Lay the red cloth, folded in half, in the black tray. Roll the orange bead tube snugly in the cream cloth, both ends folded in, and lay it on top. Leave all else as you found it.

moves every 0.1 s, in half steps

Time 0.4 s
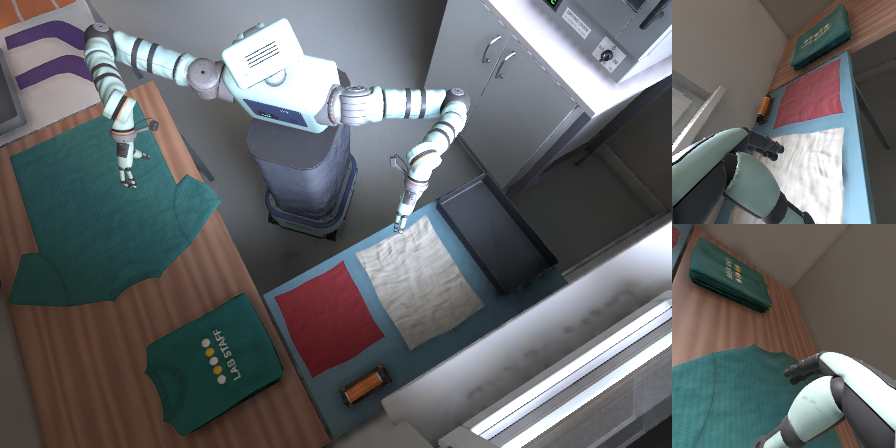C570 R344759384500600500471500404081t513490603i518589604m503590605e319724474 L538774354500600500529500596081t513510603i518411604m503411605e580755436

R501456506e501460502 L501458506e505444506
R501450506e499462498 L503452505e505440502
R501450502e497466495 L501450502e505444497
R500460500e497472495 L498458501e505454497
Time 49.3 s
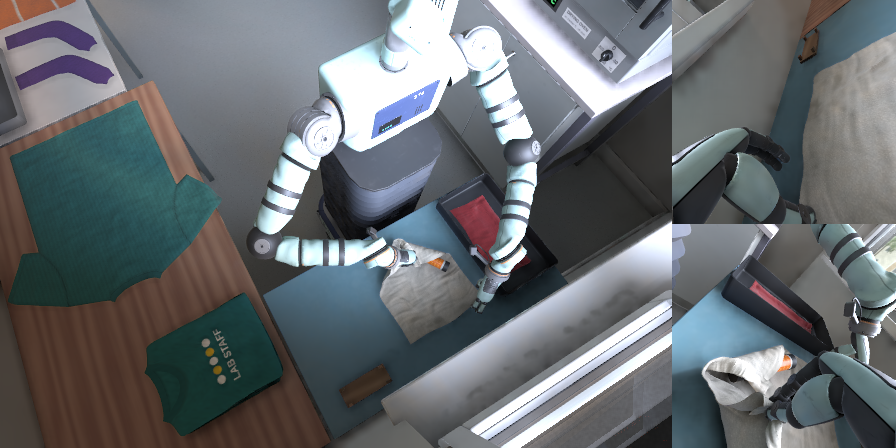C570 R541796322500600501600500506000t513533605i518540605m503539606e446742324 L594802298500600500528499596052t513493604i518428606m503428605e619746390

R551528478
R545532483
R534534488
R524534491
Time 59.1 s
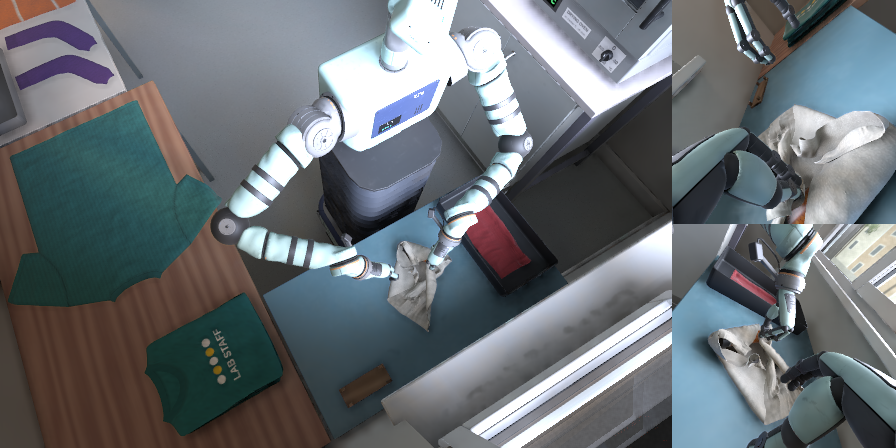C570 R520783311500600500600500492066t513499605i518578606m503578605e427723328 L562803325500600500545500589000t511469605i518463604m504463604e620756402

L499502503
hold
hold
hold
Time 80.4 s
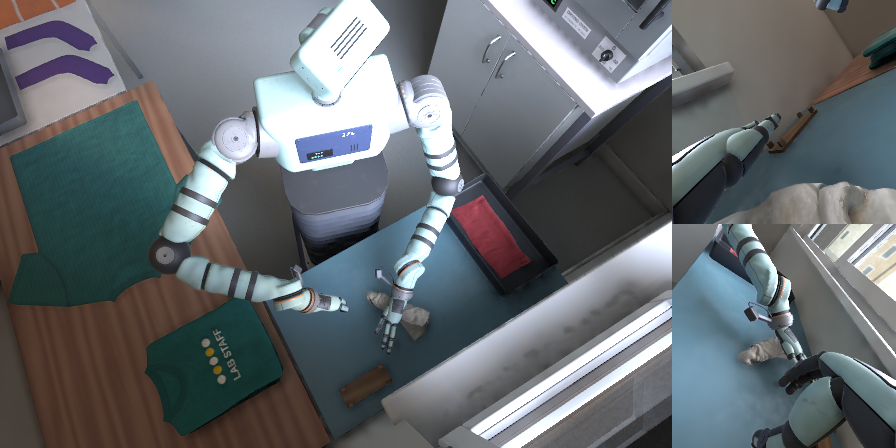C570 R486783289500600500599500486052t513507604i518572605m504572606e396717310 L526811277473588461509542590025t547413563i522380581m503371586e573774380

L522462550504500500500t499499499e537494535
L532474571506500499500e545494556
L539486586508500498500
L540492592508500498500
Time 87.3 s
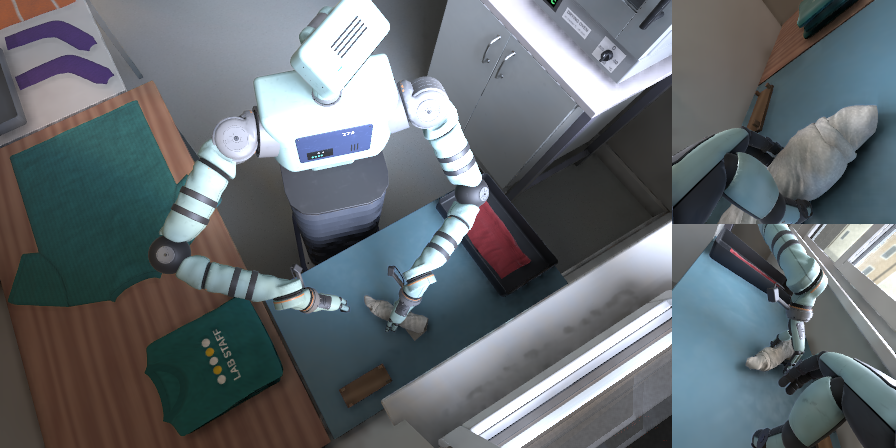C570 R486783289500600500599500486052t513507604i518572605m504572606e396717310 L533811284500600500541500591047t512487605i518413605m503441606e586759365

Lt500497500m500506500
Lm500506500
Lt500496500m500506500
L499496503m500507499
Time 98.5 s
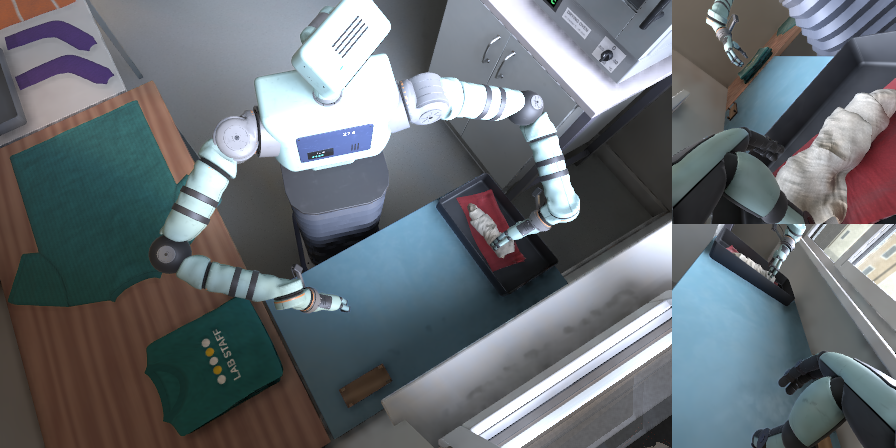C570 R486783289500600500599500486052t513507604i518572605m504572606e396717309 L622801343499600500588501548081t513511603i518411604m503411605e618731413

L495538504
L497528504
L499518503
L496506502
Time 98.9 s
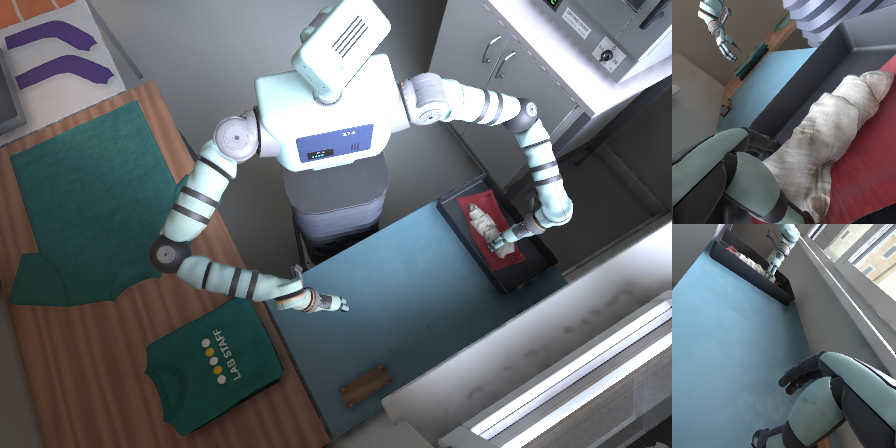C570 R486783289500600500599500486052t513507604i518572605m504572606e396717309 L622808343499600500588501548081t513511603i518411604m503411605e616736412

L496498502499498498500
hold
hold
L498496501t500496501i500505501m500503500
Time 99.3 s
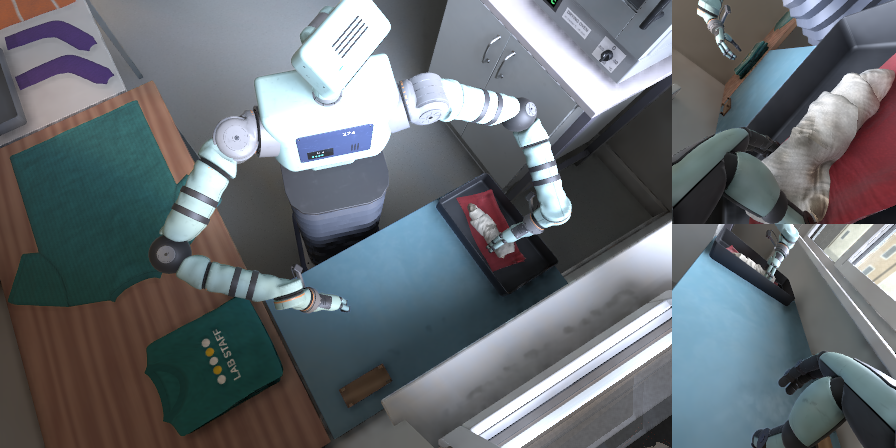C570 R486783289500600500599500486052t513507604i518572605m504572606e396717309 L622809343500600500587500549081t513511603i518411604m503411605e616736412

Lt500490501i500511501m500509500
L496496500t500487501i500514500m500513500
Li500512500m500513500
L496496500t500492499i500512500m500512500
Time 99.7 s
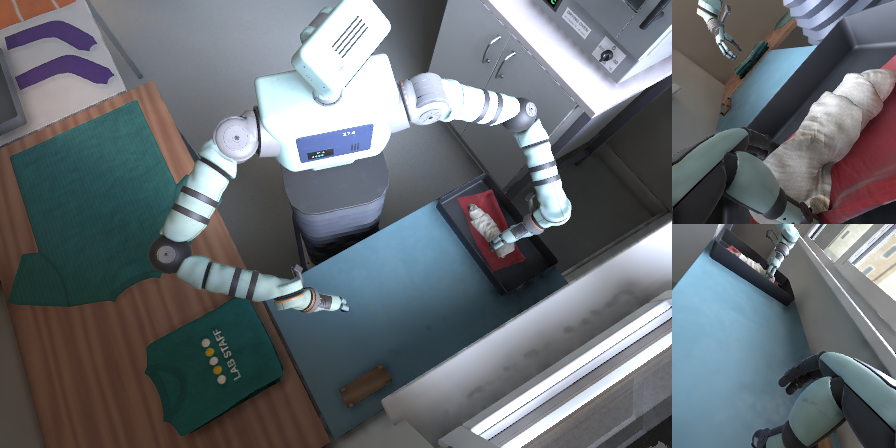C570 R486783289500600500599500486052t513507604i518572605m504572606e396717309 L622809343500600500587500549061t513498606i518426605m503423605e616736412

L496498500t500495498i500512500m500512500
L496498500t500491499i500505500m500511500
L496496500t500489500i500505500m500505500
L496496500t500495500m500504500
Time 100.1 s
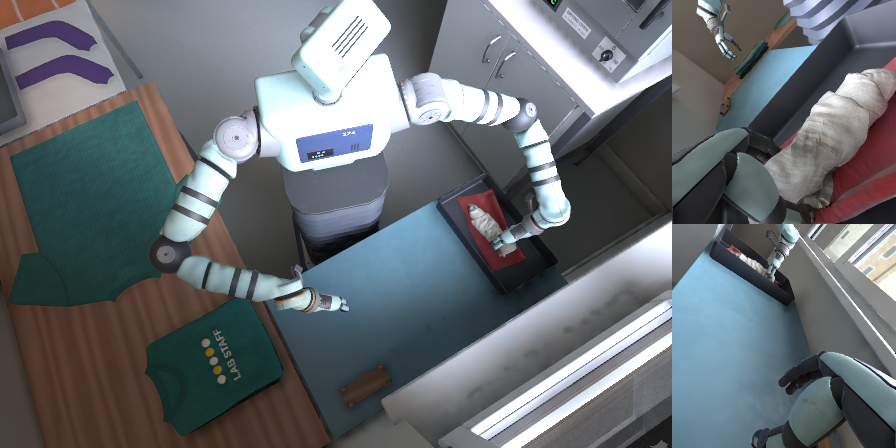C570 R486783289500600500599500486052t513507604i518572605m504572606e396717309 L621809343500600500587500549042t513490604i518435605m503435605e616736412

L496498500t500496500
L496498500t499500500i500501500m501500500
L496496500t500493499i500505499m500502499
Lt501486498i500509498m500504499
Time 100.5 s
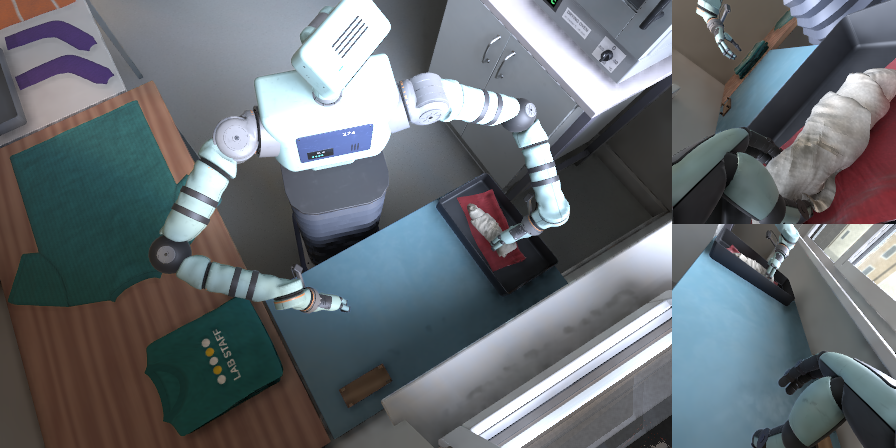C570 R486783289500600500599500486052t513507604i518572605m504572606e396717309 L621809342500600500587500549038t513487604i518437605m504437605e616736412

Lt501483497i500511498m500506499
Lt501484497i500511498m500506499
hold
Lt500489498i499508498
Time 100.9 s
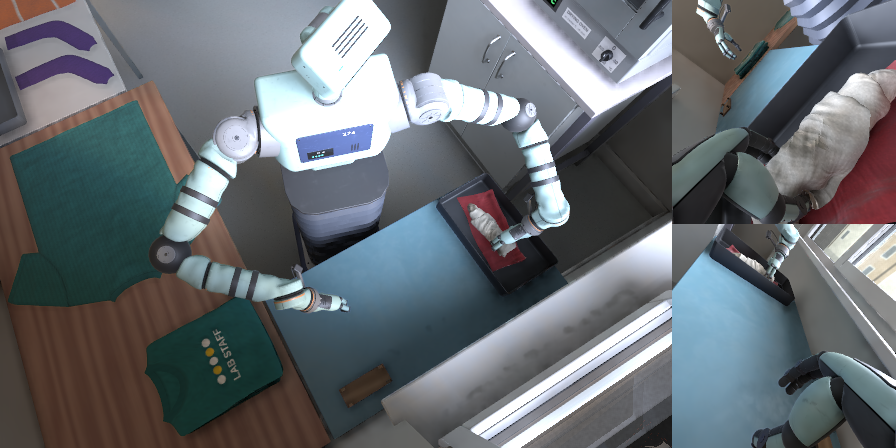C570 R486783289500600500599500486052t513507604i518572605m504572606e396717309 L621809342500600500587500549032t513484604i518440605m503439605e616736412

Lt500492499i499506499m500503500
Lt500494500i500505500m500502500
Lt500495500i500503500
Lt500496500
hold
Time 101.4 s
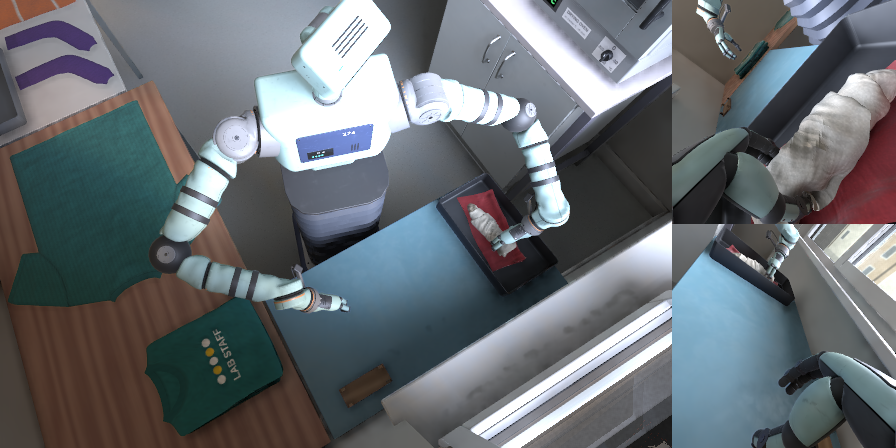C570 R486783289500600500599500486052t513507604i518572605m504572606e396717309 L621809342500600500587500549033t513485605i518439605m503439605e616736412

Lt500497500i500503500m500501500
Lt499502501i500497501m500496501
Lt499511501i500487501m500486501
Lt500516500i500480500m500481500
Lt500514499i500483499m500484499
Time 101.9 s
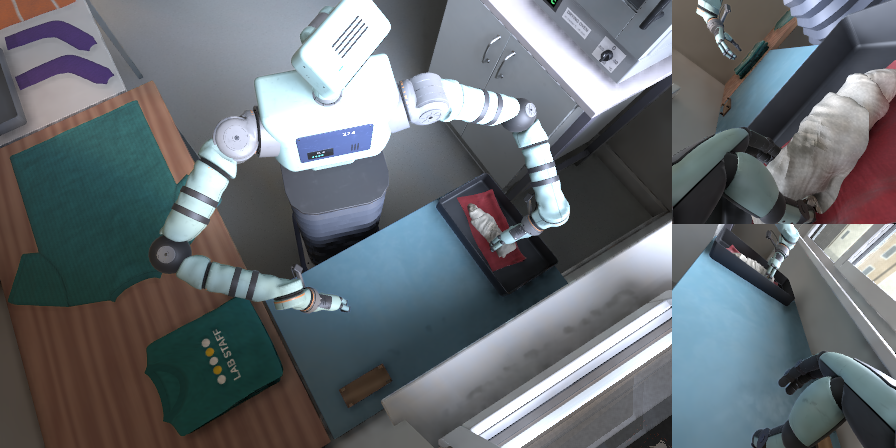C570 R486783289500600500599500486052t513507604i518572605m504572606e396717309 L621809342500600500587500549054t513494606i518428607m503427606e616736412

Lt500509499
Lt500504499
hold
L498494501
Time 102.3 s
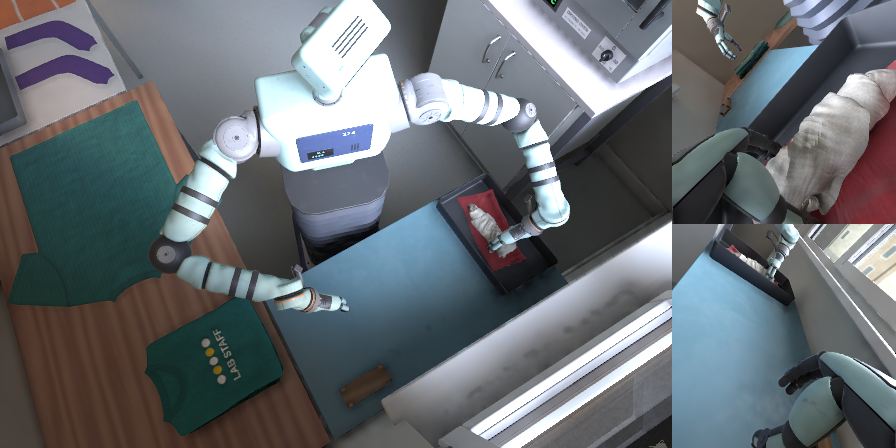C570 R486783289500600500599500486052t513507604i518572605m504572606e396717309 L621809342500600500587500549071t513503605i518418605m503419605e616736412

hold
hold
hold
L497494504
L496486502
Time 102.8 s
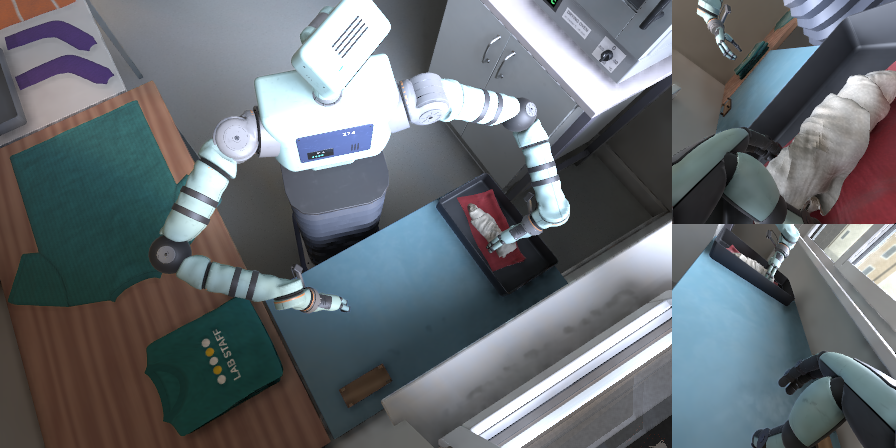C570 R486783289500600500599500486052t513507604i518572605m504572606e396717309 L620808342500600500587500549072t513503604i518418605m503419605e616736412

L498476501
L498462501
L497448504e512462507
L497438504e513452509
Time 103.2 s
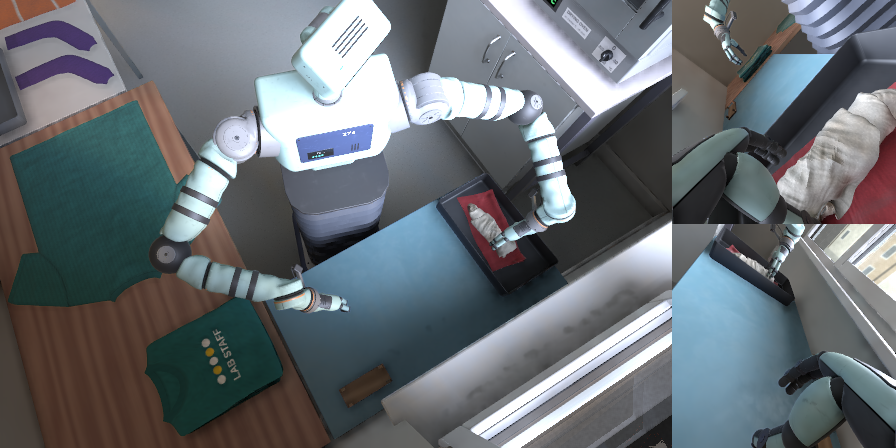C570 R486783289500600500599500486052t513507604i518572605m504572606e396717309 L621799342500600500587500549072t513503604i518418605m503419605e618730414

L496432506
L495426513
L496420520
L494418520
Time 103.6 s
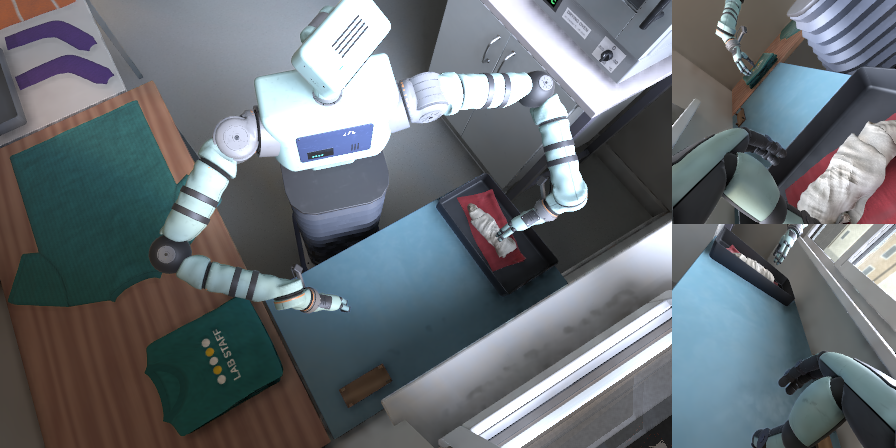C570 R486783289500600500599500486052t513507604i518572605m504572606e396717309 L620783345500600500587500549072t513503604i518418605m503419605e620717419

L494422520
L494440516e499468516
L494462512e498492514
L496480506
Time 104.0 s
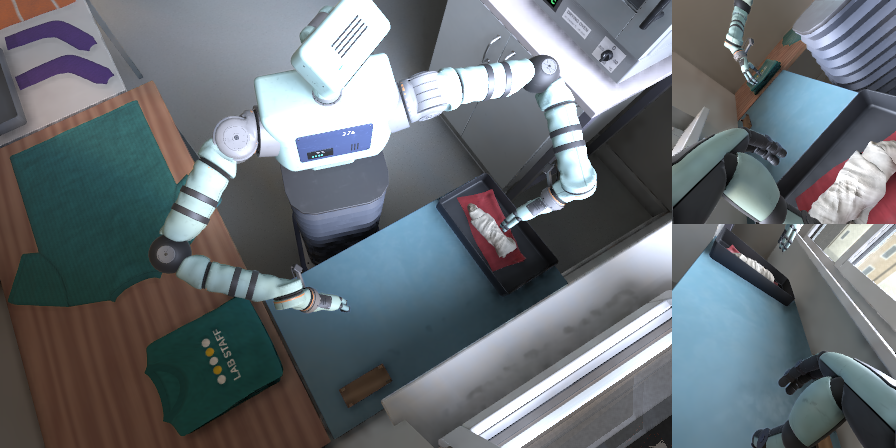C570 R486783289500600500599500486052t513507604i518572605m504572606e396717309 L619772348500600500587500549072t513503604i518418605m503419605e620708423

L499492503
hold
hold
hold
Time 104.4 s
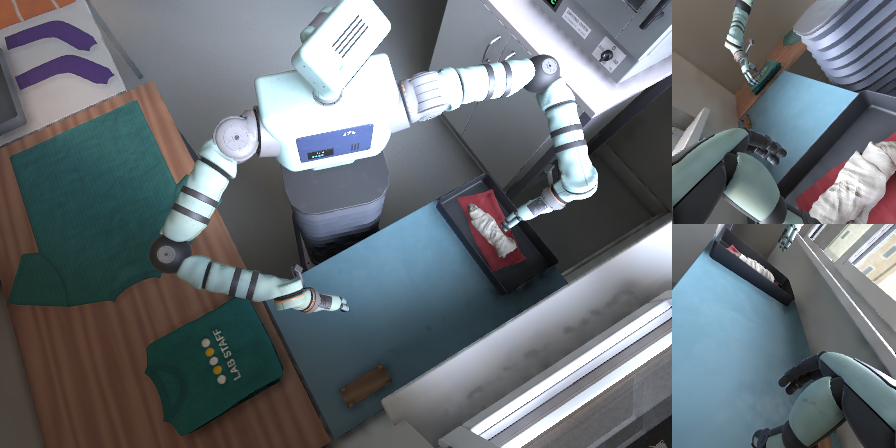C570 R486783289500600500599500486052t513507604i518572605m504572606e396717309 L620772348500600500587500549072t513503604i518418605m503419605e620708423

hold
hold
hold
hold
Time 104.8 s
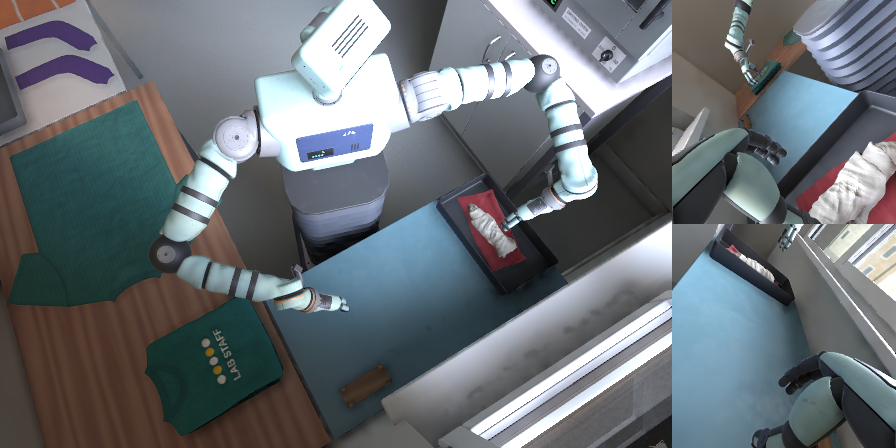C570 R486783289500600500599500486052t513507604i518572605m504572606e396717309 L619772348500600500587500549072t513503604i518418605m503419605e620708423

hold
hold
hold
hold
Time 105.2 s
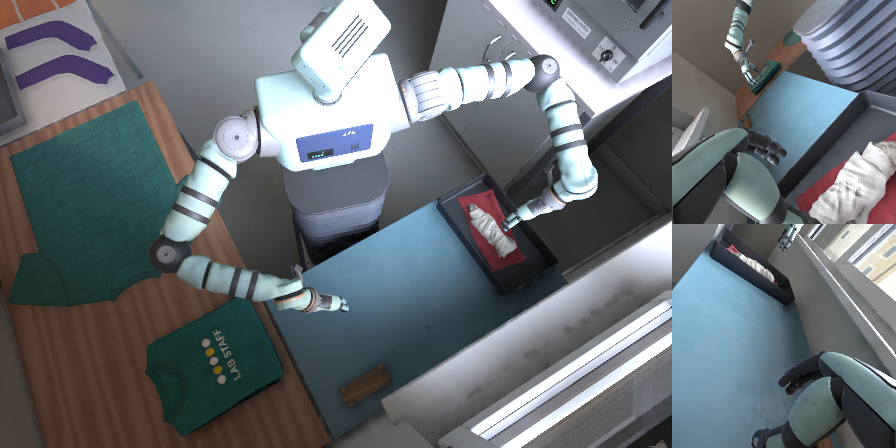C570 R486783289500600500599500486052t513507604i518572605m504572606e396717309 L619772348500600500587500549072t513503604i518418605m503419605e620708423

done
